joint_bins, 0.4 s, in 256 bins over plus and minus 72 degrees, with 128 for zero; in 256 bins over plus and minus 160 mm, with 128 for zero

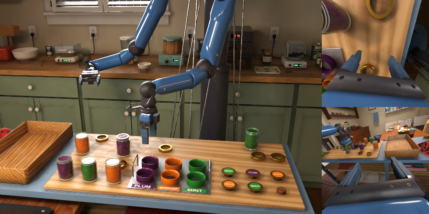R joints 55 20 53 74 -105 69, 470 -407 182, 57 81 -18, 82 -58 0, 86. L joints -8 11 78 0 -88 126, 498 154 59, 0 0 -100, -88 -47 0, 78. Torso joints 832. Base. Camera 1359 1242 731, -61 -71 -36, -75 66 -2

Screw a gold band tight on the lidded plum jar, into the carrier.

128 128 128 128 128 128 233 139 122 140 128 121 128 213 128 128 128 128
